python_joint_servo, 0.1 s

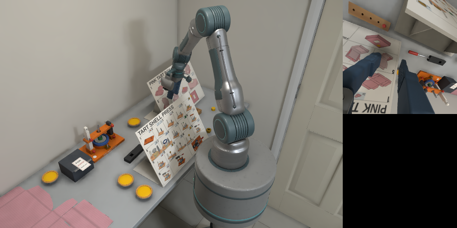R joints 50 27 113 20 38 -53, 402 -357 218, 21 8 -97, 20 97 12, 46. Torso joints 310. Base. Camera -8 939 1119, 24 -76 -60, -96 -30 0
arm.servo_j([0.866, 0.466, 1.967, 0.350, 0.661, -0.922])
arm.gripper.move(0.046)
torso.move(0.310)
base.move(0.000, 0.000, 0.000)

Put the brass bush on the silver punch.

arm.servo_j([0.968, 0.454, 1.961, 0.296, 0.679, -1.043])
